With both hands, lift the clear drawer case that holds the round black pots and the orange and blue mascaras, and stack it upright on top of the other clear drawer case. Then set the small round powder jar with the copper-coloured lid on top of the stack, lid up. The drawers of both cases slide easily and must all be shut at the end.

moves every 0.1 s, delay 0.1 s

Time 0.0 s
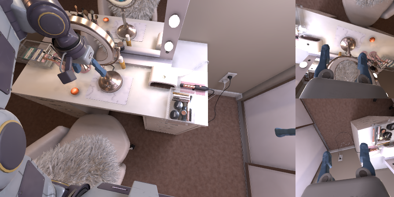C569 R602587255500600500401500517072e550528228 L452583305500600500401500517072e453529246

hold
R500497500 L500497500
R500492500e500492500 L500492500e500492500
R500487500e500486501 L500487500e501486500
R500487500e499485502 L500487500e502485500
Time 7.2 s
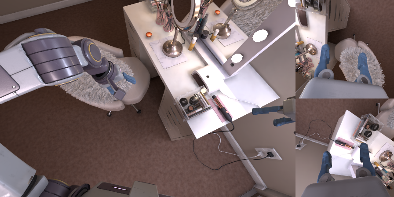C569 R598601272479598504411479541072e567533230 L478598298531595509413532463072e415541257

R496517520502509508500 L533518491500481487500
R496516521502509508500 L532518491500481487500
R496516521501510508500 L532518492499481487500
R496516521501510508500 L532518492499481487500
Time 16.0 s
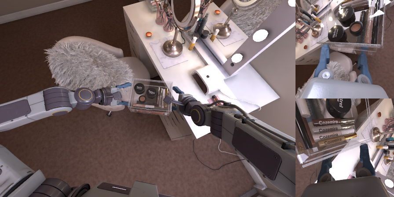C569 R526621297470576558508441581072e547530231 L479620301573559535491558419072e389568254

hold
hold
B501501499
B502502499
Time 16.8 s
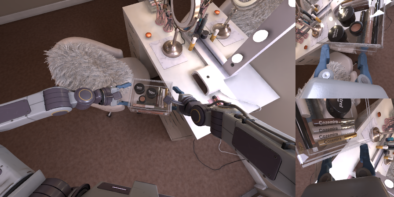C569 R526621297470576558508441581072e548530230 L479620301573559535491558419072e389568254

B506506495
B507507495
B507507495
B507507495
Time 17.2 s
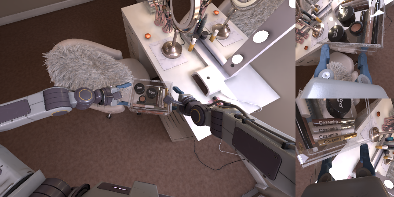C569 R526621297470576558508441581072e548530230 L479620301573559535491558419072e389568253

B507507495
B508508494
B508508494
B507507495
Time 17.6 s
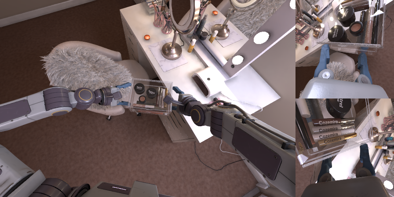C569 R526621297470576558508441581072e548530230 L479620301573559535491558419072e389568253

B506506496
B505505496
B505505496
B504504497
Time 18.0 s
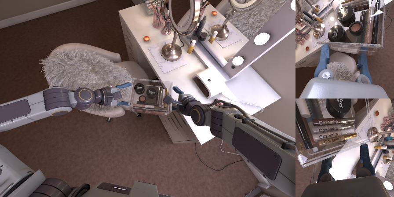C569 R526621297470576558508441581072e548530230 L479620301573559535491558419072e389568253

B503503497
B502502498
B502502499
hold
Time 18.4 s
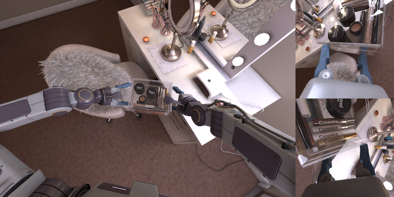C569 R526621297470576558508441581072e547530231 L479620301573559535491558419072e389568254

hold
B501501499
B503503497
B504504497
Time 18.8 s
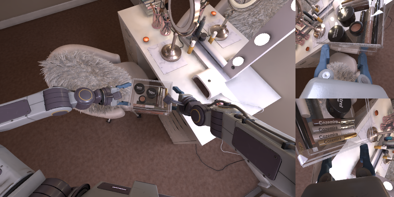C569 R526621297470576558508441581072e547529231 L479620301573559535491558419072e388568254

B505505497
B506506496
B506506495
B507507495
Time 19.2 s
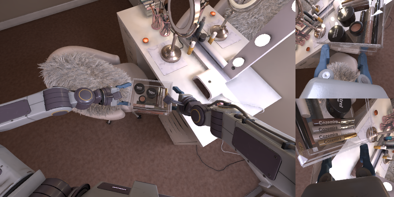C569 R526621297470576558508441581072e548530230 L479620301573559535491558419072e389568253

B507507495
B507507494
B507507494
B508507495
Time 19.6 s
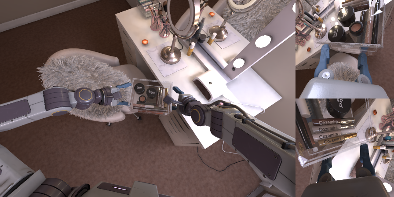C569 R526621297470576558508441581072e547530231 L479620301573559535491558419072e389568254

B507507495
B507507495
B506507495
B506506496
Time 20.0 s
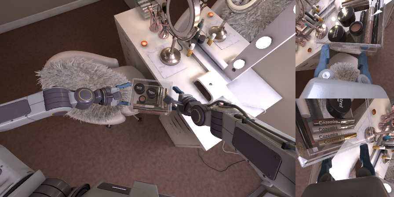C569 R526621297470576558508441581072e548530230 L479620301573559535491558419072e389568253

B505505496
B504504497
B503503498
B502502499
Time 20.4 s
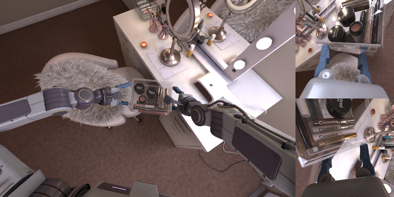C569 R526621297470576558508441581072e548530230 L479620301573559535491558419072e389568254

hold
B500500499
B501501499
B502502498
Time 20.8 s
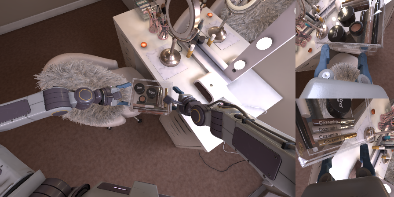C569 R526621297470576558508441581072e547530231 L479620301573559535491558419072e389568254

B503503498
B504504497
B505505496
B506506496
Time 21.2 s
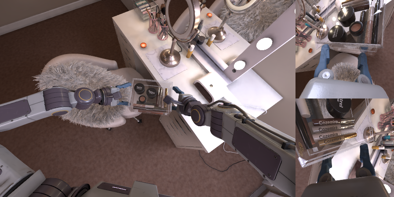C569 R526621297470576558508441581072e548530230 L479620301573559535491558419072e389568253

B507506495
B507507495
B507507495
B507507495
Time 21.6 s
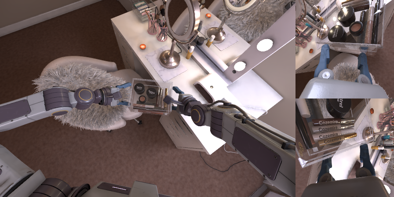C569 R526621297470576558508441581072e548530230 L479620301573559535491558419072e389568253

B507507494
B507507494
B507507495
B507507495
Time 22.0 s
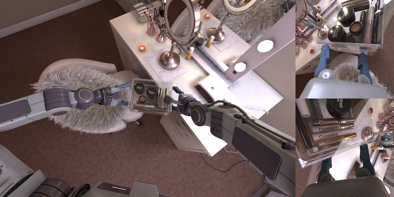C569 R526621297470576558508441581072e548530230 L479620301573559535491558419072e389568253

B506506495
B505505496
B505505497
B504504497
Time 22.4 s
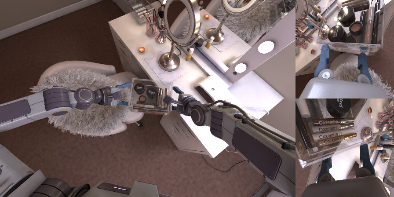C569 R526621297470576558508441581072e548530230 L479620301573559535491558419072e389568253

B503503498
hold
hold
B500501499
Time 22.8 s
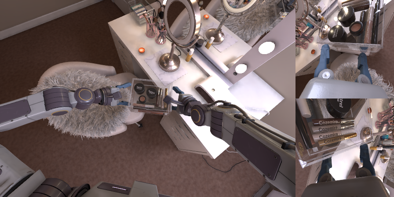C569 R526621297470576558508441581072e547530231 L479620301573559535491558419072e389568254

B501502499
B503502498
B504503497
B505504497
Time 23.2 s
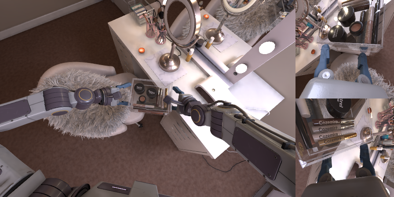C569 R526621297470576558508441581072e548530230 L479620301573559535491558419072e389568254

B505505496
B506506496
B506507495
B507507495
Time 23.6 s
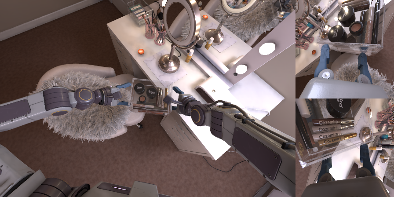C569 R526621297470576558508441581072e547530231 L479620301573559535491558419072e389568254

B507507494
B507507494
B507508495
B508507495
